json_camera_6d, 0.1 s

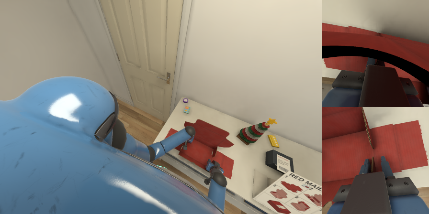R 378 415 794, 29 9 95, 86 41 -30, 34. L 201 283 900, 4 53 85, 88 38 -29, 6. Base. Camera 912, 0 -60 -80
{"right": {"position": [0.378, 0.415, 0.794], "rotation": [0.413, -0.910, -0.043, 0.864, 0.406, -0.298], "gripper": 0.034}, "left": {"position": [0.201, 0.283, 0.900], "rotation": [0.477, -0.755, 0.450, 0.878, 0.384, -0.287], "gripper": 0.006}, "base": [0.000, 0.000, 0.000]}

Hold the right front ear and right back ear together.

{"right": {"position": [0.389, 0.397, 0.806], "rotation": [0.413, -0.910, -0.041, 0.864, 0.406, -0.298], "gripper": 0.034}, "left": {"position": [0.200, 0.286, 0.904], "rotation": [0.478, -0.745, 0.467, 0.878, 0.384, -0.286], "gripper": 0.000}, "base": [0.000, 0.000, 0.000]}
